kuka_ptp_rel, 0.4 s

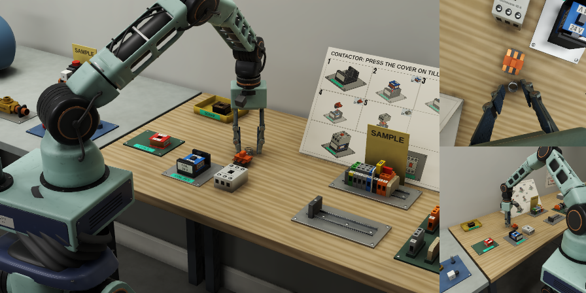R joints 35 52 29 86 -30 50 -22, 574 -161 807, 0 -1 -100, -44 90 0, 43. Torso joints 318. Base. Camera -1058 -928 1713, 79 42 -45, 46 -89 -2

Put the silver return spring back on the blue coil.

PTP_REL {A1 -0.05, A2 0.10, A3 -0.05, A4 -0.03, A5 -0.03, A6 -0.08, A7 0.02}
GRIP(15.2)
